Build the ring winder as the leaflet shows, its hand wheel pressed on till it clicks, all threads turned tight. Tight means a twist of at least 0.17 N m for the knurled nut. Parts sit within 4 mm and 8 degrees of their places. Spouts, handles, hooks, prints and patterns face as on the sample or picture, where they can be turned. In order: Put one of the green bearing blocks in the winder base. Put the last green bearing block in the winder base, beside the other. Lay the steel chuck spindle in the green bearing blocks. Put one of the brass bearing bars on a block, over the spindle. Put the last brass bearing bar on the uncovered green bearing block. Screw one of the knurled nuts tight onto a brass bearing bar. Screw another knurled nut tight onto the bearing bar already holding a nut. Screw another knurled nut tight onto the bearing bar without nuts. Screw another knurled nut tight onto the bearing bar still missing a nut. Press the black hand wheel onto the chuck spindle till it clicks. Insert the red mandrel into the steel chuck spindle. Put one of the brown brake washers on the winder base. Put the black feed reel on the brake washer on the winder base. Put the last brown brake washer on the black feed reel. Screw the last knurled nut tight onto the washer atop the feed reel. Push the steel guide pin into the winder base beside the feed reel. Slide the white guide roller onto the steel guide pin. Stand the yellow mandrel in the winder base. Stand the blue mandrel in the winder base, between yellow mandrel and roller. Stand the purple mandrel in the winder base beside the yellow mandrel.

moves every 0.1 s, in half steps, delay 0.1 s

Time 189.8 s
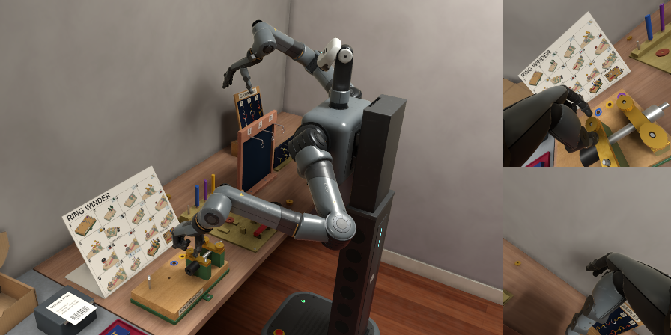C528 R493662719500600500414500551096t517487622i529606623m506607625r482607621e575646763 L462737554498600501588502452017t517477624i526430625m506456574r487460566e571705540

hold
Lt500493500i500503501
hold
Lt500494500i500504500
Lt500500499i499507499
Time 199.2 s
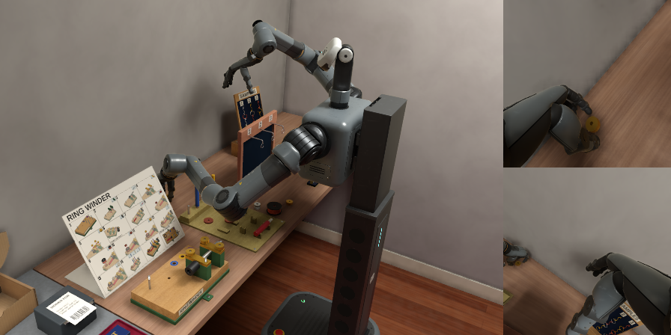C528 R493662719500600500414500551096t517487622i529606623m506607625r482607621e575646763 L423764677500600500566500425026t517482624i526425625m506456575r487460566e493715586

hold
Lt500497500i500503500
Lt500494500i500505500
Li500506500
Lt500495500i500506500
Lt500495500i500506500
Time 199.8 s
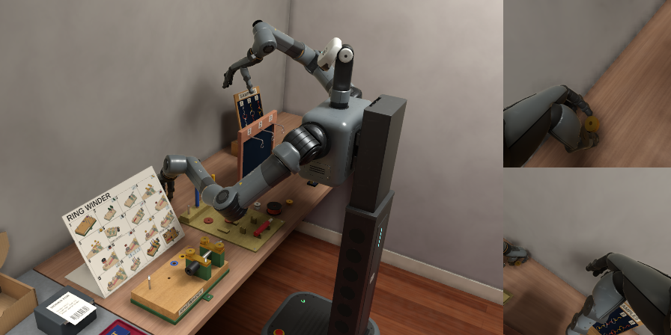C528 R493662719500600500414500551096t517487622i529606623m506607625r482607621e575646763 L423764677500600500566500425018t517477624i526430625m506456575r487460566e493715586

Lt500495500i500506500
Lt500495500i500506500
Lt500499499i500503499
Lt501494498i500508497m500500499r500500499
Lt501487496i499513495m500500497r500500497
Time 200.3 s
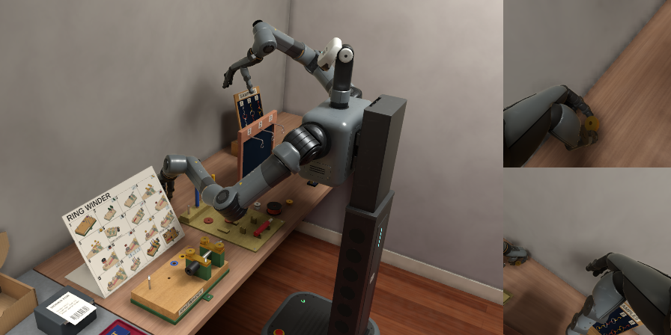C528 R493662719500600500414500551096t517487622i529606623m506607625r482607621e575646763 L423764677500600500566500425013t517474624i525435625m506456575r487460566e493715586

Lt502483496i499515495
Lm500500497r500500497
Lm500500497r500500497
Lm500500497
Lm500500497r500500497
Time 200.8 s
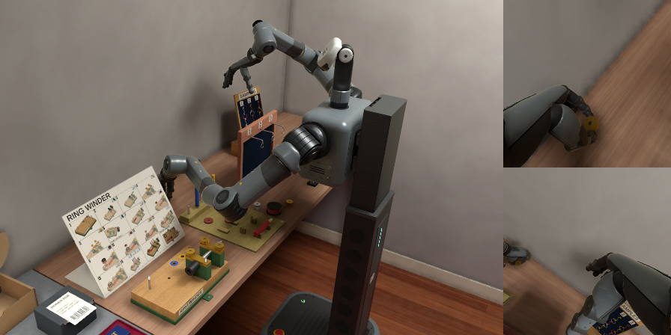C528 R493662719500600500414500551096t517487622i529606623m506607625r482607621e575646763 L423764677500600500566500425010t515472623i525436625m506456570r487460562e493715586

L502496501
L502486501t504485496m500500497r500499497
L501472498
L513450493
L528430484i499515495m500500497r500499498
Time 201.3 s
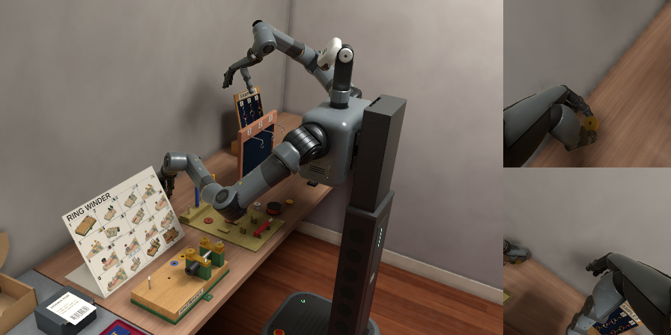C528 R493662719500600500414500551096t517487622i529606623m506607625r482607621e575646763 L424760677500600500566500425010t516472623i525436625m506456566r487459558e492714586

L545420474
L557418468
L564418463
L562422459
L559430447
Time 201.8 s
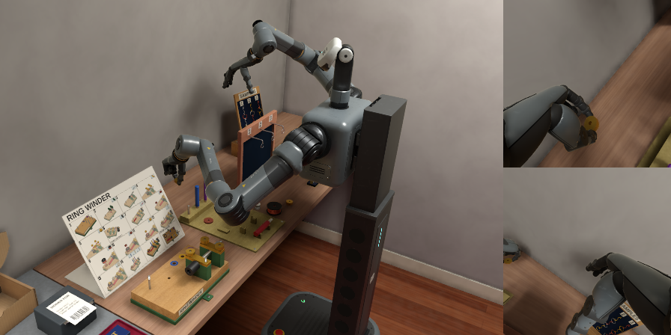C528 R493662719500600500414500551096t517487622i529606623m506607625r482607621e575646763 L438738669499600500566501425010t516473623i525436625m506456564r487458556e494710573

L557442433
L549458417
L540474405
L534488397
L528496395
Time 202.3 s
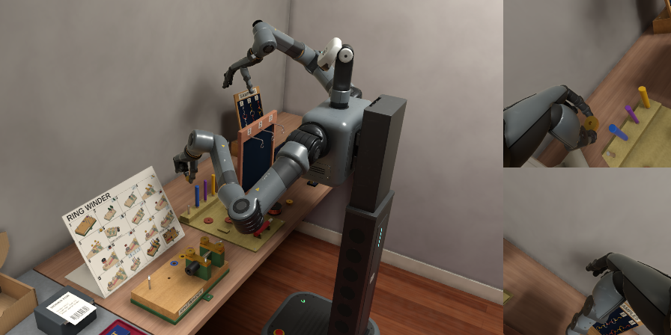C528 R493662719500600500414500551096t517487622i529606623m506607625r482607621e575646763 L451726647499600500566501425010t516473623i525436625m506456564r487458556e505703553

L525500393
L523500394
L523500394e598510467
L525500393t505485496m500499500r500499500
L525500393
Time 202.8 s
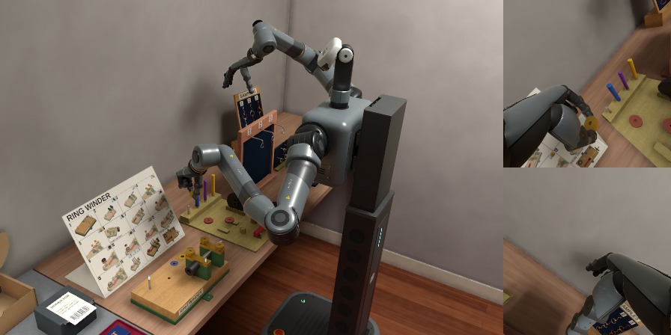C528 R493662719500600500414500551096t517487622i529606623m506607625r482607621e575646763 L458726618500600500566501425010t516473623i525436625m506456564r487458556e531702538

L523502391
L523502391
L526500391
L526500391
L525500393
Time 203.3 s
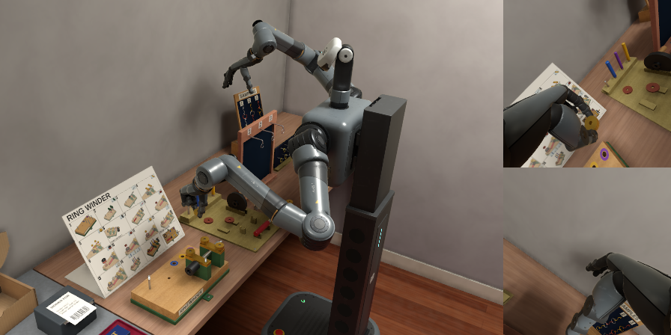C528 R493662719500600500414500551096t517487622i529606623m506607625r482607621e575646763 L464726589500600500566500425011t517473623i525436625m506455564r486457556e555704536

L525502393
L525502393
L525500393
L524502397498500499500
L521514407
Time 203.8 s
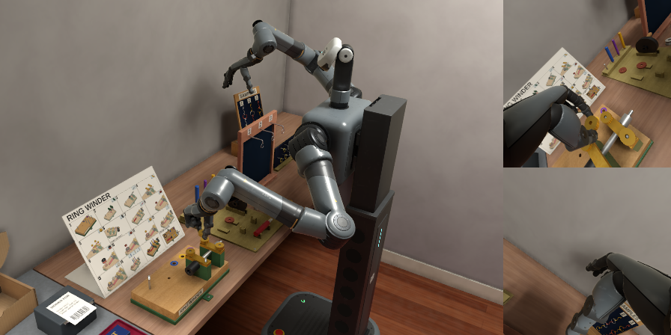C528 R493662719500600500414500551096t517487622i529606623m506607625r482607621e575646763 L471726560500600500566500425011t517473623i525436625m506455564r486457556e569703538

L519524423
L511528456
L503526487
L499516502
hold
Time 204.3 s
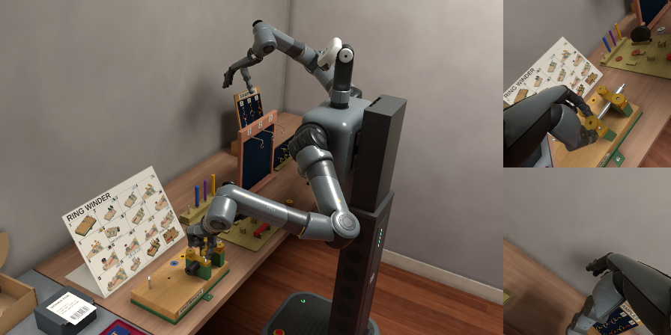C528 R493662718500600500414500551096t517487622i529606623m506607625r482607621e575646763 L474733546500600500566500425011t517473623i525436625m506455564r486457556e573704540

hold
hold
hold
L500504497501500498500
L500508497502500494500
L498508499t502485496
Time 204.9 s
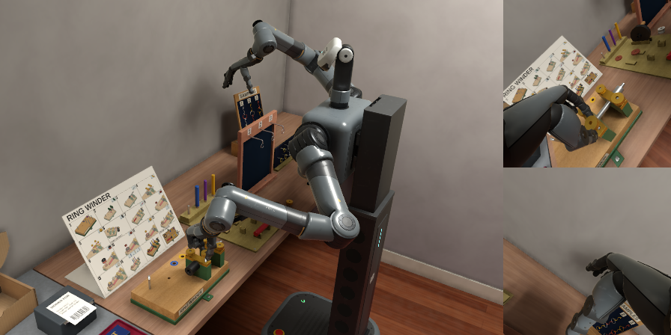C528 R493662719500600500414500551096t517487622i529606623m506607625r482607621e575646763 L474734546501600500566499425011t517473623i525436625m506455564r486457556e573704540

L498510499
L500510500
L502510501
L500510500
L500510500
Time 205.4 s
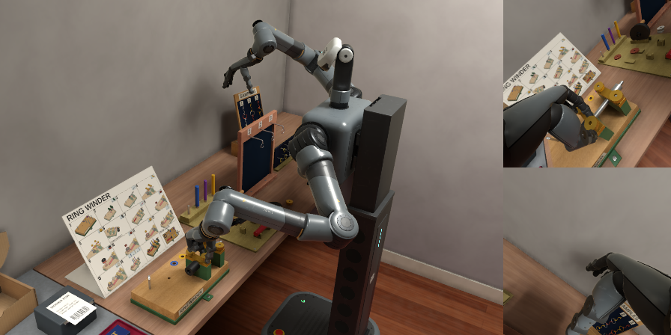C528 R493662719500600500414500551096t517487622i529606623m506607625r482607621e575646763 L474737546503600501566498425011t516473623i525436625m506455564r486457556e572704540

L500510500
L500508500
L500498500
hold
hold
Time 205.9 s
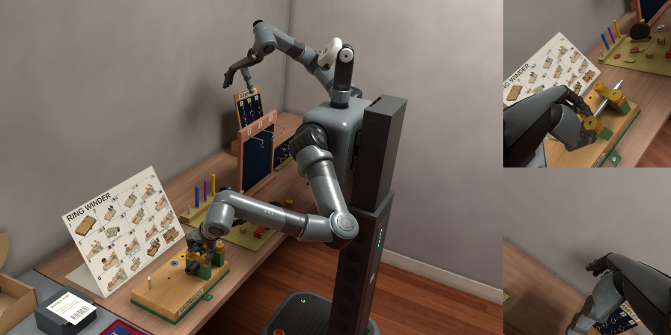C528 R493662719500600500414500551096t517487622i529606623m506607625r482607621e575646763 L474737547503600501566499425011t516473623i525436625m506455564r486457556e572705540

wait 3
L498500499t502492498i499508498
Lt500499500i500501500
Lt500501500i500499500
Lt500501500i500499500
Lt500502500i500498500
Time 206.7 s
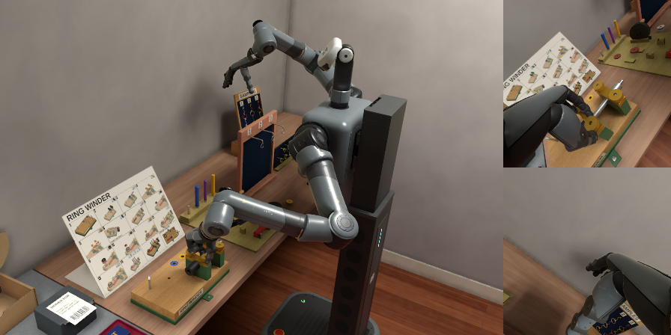C528 R493662719500600500414500551096t517487622i529606623m506607625r482607621e575646763 L474737546503600501566499425014t516475624i525434625m506455564r486457556e572705540

Lt500502500i500498500
hold
Li500499500m500501502r500501502
Li500499500m500501506r500502506
Li500499500m500500506r500503507
L504500495502492501500m500500506r500502506
L513498487500478503500m500500505r500500505
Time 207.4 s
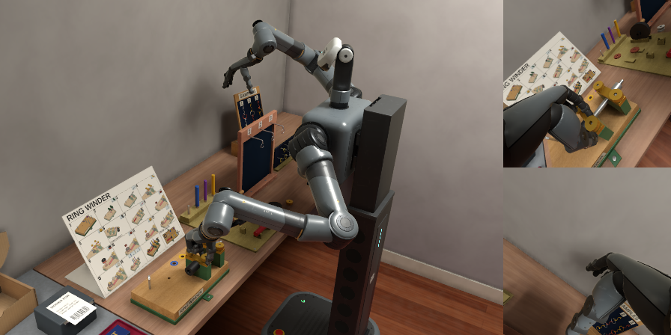C528 R493662719500600500414500551096t517487622i529606623m506607625r482607621e575646763 L473737546503600501566499425017t516476624i525431625m506456569r487460562e572705540

L523496487499468504500m500501505e544516529
L530498498501464506500m500500503e547530544
L534500501502466504500e547534551
L538500494500474503500i499509499e539528548
L531500479499484502500i499511498e521528539
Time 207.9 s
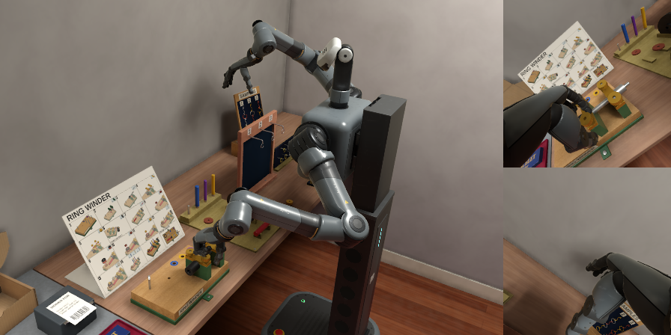C528 R493662719500600500414500551096t517487622i529606623m506607625r482607621e575646763 L479737546498600502585503447021t516477624i526423626m506456575r487459566e582710549

L517500458500492500500i499514498e498522519
L495502448t501500500i499515497
R496498489 L469502448497494500500i499514497
L456506479i500503499
L465504513i500496501
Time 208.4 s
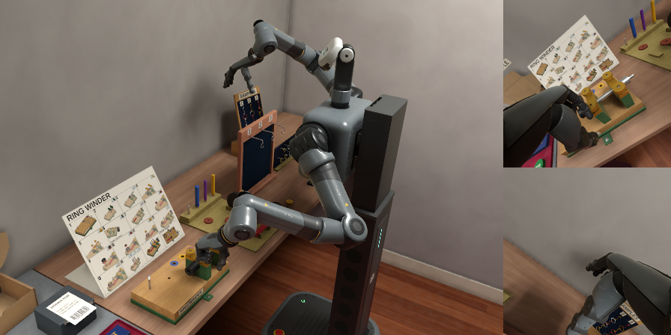C528 R493662718500600500414500551096t517487622i529606623m506607625r482607621e575646763 L479737538498600502587503451014t517477624i525438623m506456575r487459566e581714552

L482496534i501493502
R507500510 L498494539i501492502
R506500505 L511498539i501492502
R505500506 L526500535i500499500
L533498516i500504500
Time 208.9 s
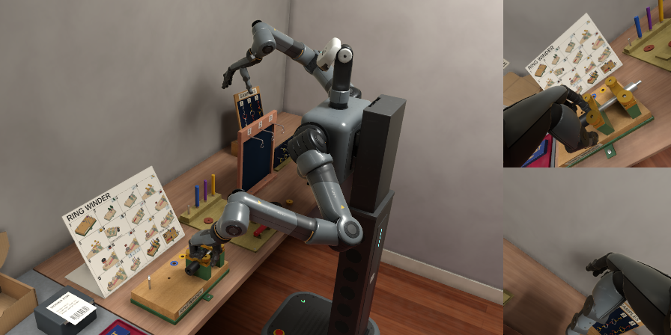C528 R493662719500600500414500551096t517487622i529606623m506607625r482607621e575646764 L477737545498600502588503452020t517477624i526424626m506456575r487459566e580715552

R503498500 L536500495i500506499
L532502474i499508499
L519502459500500500500i499512498
R499498494 L501502450i499517498
R497498490 L481502450i498523497
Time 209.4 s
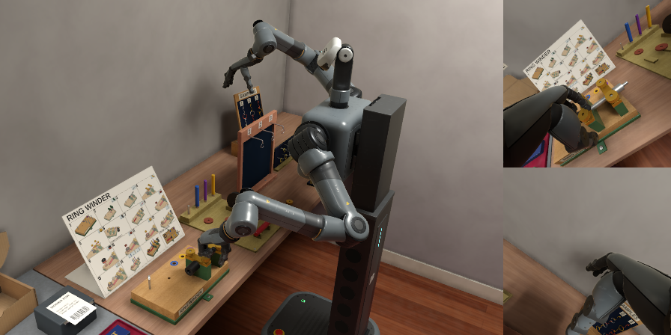C528 R493663720500600500414500551096t517487622i529606623m506607625r482607621e576646764 L482737544498600503586504450026t517477624i527412626m506456575r487459566e584715554

L471502462i497531496
R501496486 L480504490i497535495
L495500519i498527494
R508500509 L500496536i499512496
R505502514 L505496539i500503499
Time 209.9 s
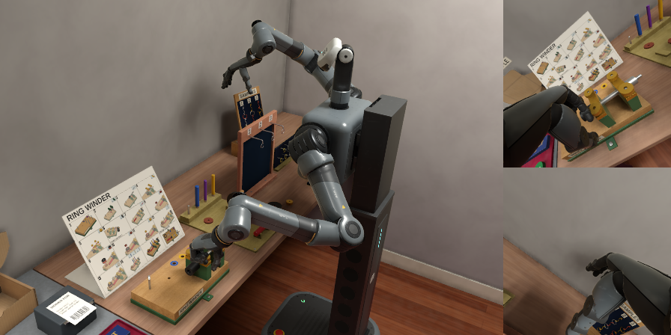C528 R492662717500600501414500551096t517487622i529606623m506607625r482607621e574646763 L477738540498600502588503453009t517477624i524448620m506456575r487459566e579715550

R503502510 L513500535i501492504
L520504520i501485507
R500500500 L526506502i502479508
L525506484i502477508
R496500499 L513506467i502478506
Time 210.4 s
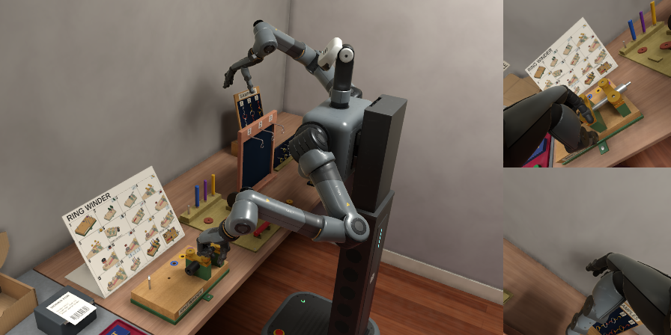C528 R494662719500600500414500551096t517487622i529606623m506607625r482607621e575646764 L482737544497600502588503452010t517477624i524444621m506456575r487459566e584715554

L495508461i502481504
R492500494 L472508468i502483502
L460506489i502483501
L462506516
L478504536i501487501
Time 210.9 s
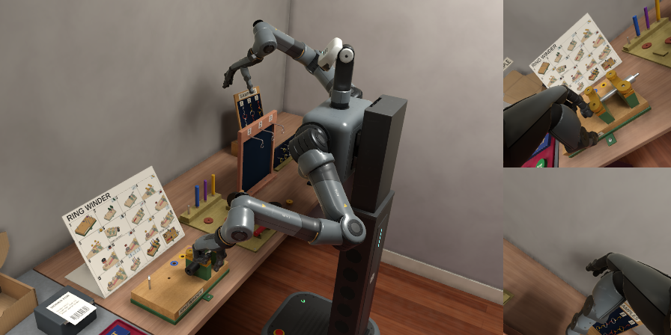C528 R493662718500600501414500551096t517487622i529606623m506607625r482607621e575646763 L477737538498600503588503452019t517477624i526428625m506456575r487459566e580714551

L496500538
L506498525i500505500
Li499511499
Li499511499
hold
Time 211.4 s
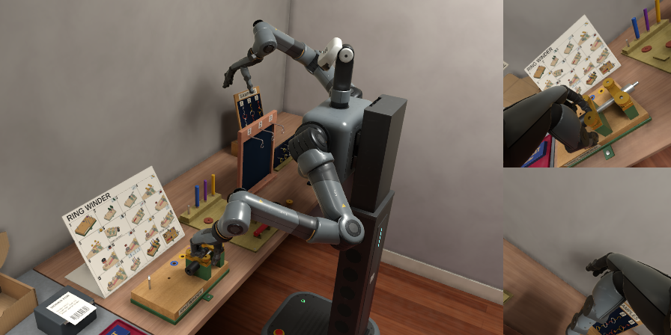C528 R493662719500600500414500551096t517487622i529606623m506607625r482607621e575646763 L476737544498600502588503452021t517477624i526424626m506456575r487459566e579715551

R500500500 Li499508499
L504498498i499508499
Li499509499
L508500499i499509498
R501500498 L519500505i499510498
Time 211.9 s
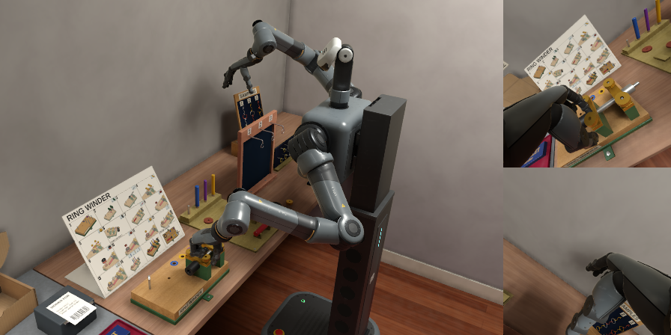C528 R493662719500600500414500551096t517487622i529606623m506607625r482607621e575646763 L476737545498600502588503452020t517477624i526426626m506456575r487459566e579715551

L530498503i499511498
L536498492i499513498
L532500474i499514497
L517500455i499516497
L496500446i499515497
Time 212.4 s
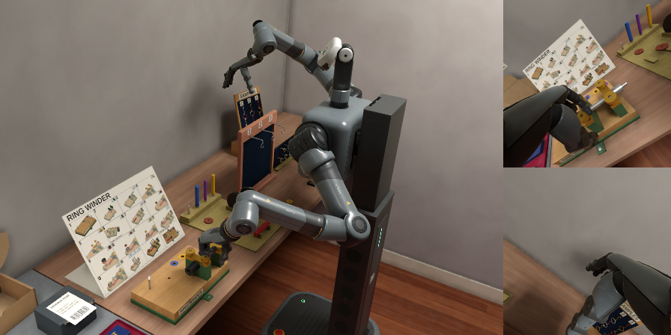C528 R493662720500600500414500551096t517487622i529606623m506607625r482607621e575646763 L483737545498600503587503450017t517477624i526430625m506456575r487459566e585714554

L469502458
L460504489i501495501
L469500517i501491502
R505500509 L483496532i501491502
L498496536i501492502
